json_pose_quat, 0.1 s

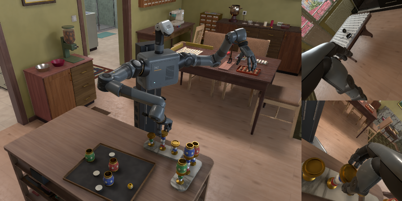R 467 -204 149, 0 1 -100, -40 92 1, 50, tips 15 11 124, 26 78 125, 6 78 124, -14 43 57. L 424 462 449, 0 0 -100, -100 0 0, 96, tips 17 13 122, 29 -106 123, 6 -107 125, -18 -107 121. Camera 1441 -858 1020, -76 43 -49, 49 87 2
{"right": {"position": [0.467, -0.204, 0.149], "rotation": [0.001, 0.204, -0.979, -0.005], "gripper": 0.050, "thumb": [0.015, 0.011, 0.124], "index": [0.026, 0.078, 0.125], "middle": [0.006, 0.078, 0.124], "ring": [-0.014, 0.043, 0.057]}, "left": {"position": [0.424, 0.462, 0.449], "rotation": [0.001, 0.707, -0.707, 0.000], "gripper": 0.096, "thumb": [0.017, 0.013, 0.122], "index": [0.029, -0.106, 0.123], "middle": [0.006, -0.107, 0.125], "ring": [-0.018, -0.107, 0.121]}}

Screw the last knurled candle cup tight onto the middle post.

{"right": {"position": [0.466, -0.205, 0.150], "rotation": [0.002, 0.280, -0.960, -0.005], "gripper": 0.054, "thumb": [0.015, 0.009, 0.124], "index": [0.026, 0.080, 0.125], "middle": [0.006, 0.079, 0.124], "ring": [-0.013, 0.043, 0.057]}, "left": {"position": [0.423, 0.462, 0.449], "rotation": [0.000, 0.707, -0.707, 0.000]}}
